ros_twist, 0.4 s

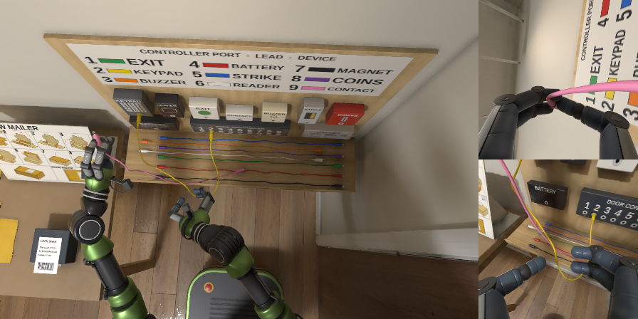R 516 144 192, 77 29 -57, 43 -90 11, 33, tips 0 -25 129, 12 25 130, -12 24 130. L 596 300 505, 62 -25 74, 76 -3 -65, 0, tips 0 6 126, 12 -4 128, -12 -13 131. Base. Camera 394 -37 1268, 22 3 -98, 5 -100 -2

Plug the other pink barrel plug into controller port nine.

right_twist: {linear: {x: -0.025, y: 0.093, z: -0.015}, angular: {x: 0.12, y: 0.01, z: -0.02}}
right_gripper: {position: 0.030}
right_thumb: {thumb_x: 0.000, thumb_y: -0.002, thumb_z: 0.003}
right_index: {index_x: 0.000, index_y: -0.004, index_z: 0.001}
right_middle: {middle_x: 0.000, middle_y: 0.000, middle_z: 0.003}
left_twist: {linear: {x: -0.002, y: 0.000, z: 0.094}, angular: {x: 0.09, y: -0.13, z: 0.01}}
left_gripper: {position: 0.000}
left_thumb: {thumb_x: 0.000, thumb_y: 0.000, thumb_z: 0.000}
left_index: {index_x: 0.000, index_y: 0.000, index_z: 0.000}
left_middle: {middle_x: 0.000, middle_y: 0.000, middle_z: 0.000}
cmd_vel: {linear: {x: 0.000, y: 0.000}, angular: {z: 0.000}}
